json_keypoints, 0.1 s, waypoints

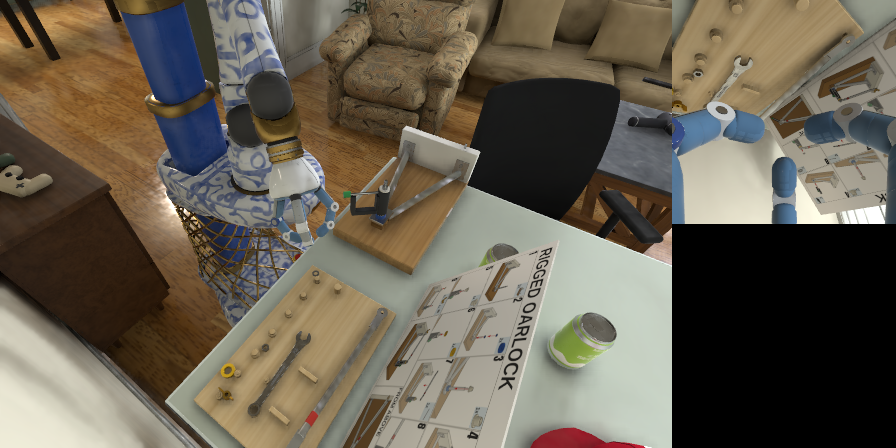R 383 -231 937, 47 -32 -82, 88 18 43, 31, tips 0 -23 133, 20 12 132, -20 12 133. Base. Camera 606 -550 1407, -32 59 -74, 87 49 2
{"arm": {"points": [327.3, -192.6, 1035.8, 361.0, -235.5, 926.0, 405.8, -226.5, 947.9], "thumb": [0.0, -23.3, 132.7], "index": [20.2, 11.9, 132.3], "middle": [-20.1, 11.8, 132.7]}, "base": [0.0, 0.0, 0.000]}

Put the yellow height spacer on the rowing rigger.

{"arm": {"points": [324.8, -248.3, 1023.1, 348.4, -299.1, 914.0, 394.4, -283.6, 928.5], "index": [20.5, 12.2, 133.2], "middle": [-20.8, 12.1, 132.7]}, "base": [-0.4, 0.0, 0.000]}
